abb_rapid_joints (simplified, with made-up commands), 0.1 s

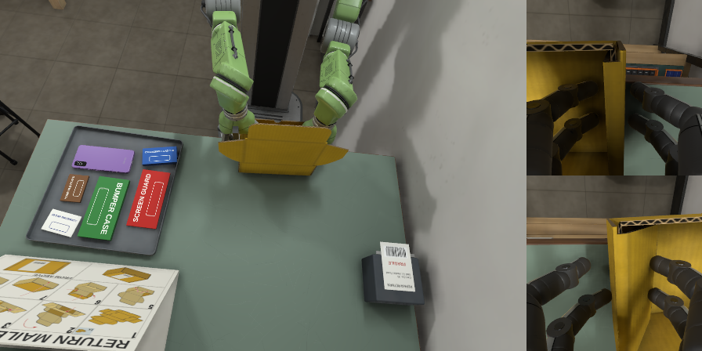R joints -11 -7 77 34 52 -129 -34, 525 -84 38, -1 10 -99, -5 99 10, 56, tips 18 -30 147, 18 42 147, -18 43 146, -18 -10 147. L joints -9 -2 50 64 123 146 42, 515 126 17, 0 -2 -100, -2 100 -2, 30, tips 18 23 147, 18 -23 147, -18 -23 147, -18 23 146. Torso joints 675. Base. Camera 976 -60 808, -41 6 -91, -7 99 10
T_ROB_R: MoveAbsJ [-11.1,-7.0,77.1,33.7,52.4,-129.0,-33.9], v10, fine, tool0;
T_ROB_R: g_MoveTo 56.3;
T_ROB_R: Set_thumb [18.5,-30.1,146.6];
T_ROB_R: Set_index [18.4,42.2,146.5];
T_ROB_R: Set_middle [-18.4,43.2,146.3];
T_ROB_R: Set_ring [-18.4,-10.2,146.6];
T_ROB_L: MoveAbsJ [-8.8,-2.3,50.0,64.4,122.6,145.8,42.1], v10, fine, tool0;
T_ROB_L: g_MoveTo 30.2;
T_ROB_L: Set_thumb [18.2,22.7,147.0];
T_ROB_L: Set_index [18.4,-23.5,146.6];
T_ROB_L: Set_middle [-18.4,-23.0,146.6];
T_ROB_L: Set_ring [-18.4,23.0,146.3];
Set_torso [675.4];
Set_base [0.0,0.0,0.0];

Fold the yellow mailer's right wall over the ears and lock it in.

T_ROB_R: MoveAbsJ [-11.1,-6.7,76.9,33.4,52.3,-129.0,-33.9], v20, fine, tool0;
T_ROB_R: g_MoveTo 51.3;
T_ROB_R: Set_thumb [18.5,-27.1,146.1];
T_ROB_R: Set_index [18.4,36.7,146.5];
T_ROB_R: Set_middle [-18.4,37.7,146.4];
T_ROB_R: Set_ring [-18.4,-3.8,145.1];
T_ROB_L: MoveAbsJ [-9.2,-2.2,48.7,64.6,122.9,144.4,43.1], v60, fine, tool0;
T_ROB_L: g_MoveTo 32.7;
T_ROB_L: Set_index [18.4,-25.7,148.6];
T_ROB_L: Set_middle [-18.4,-27.2,147.7];
T_ROB_L: Set_ring [-18.4,23.1,146.5];
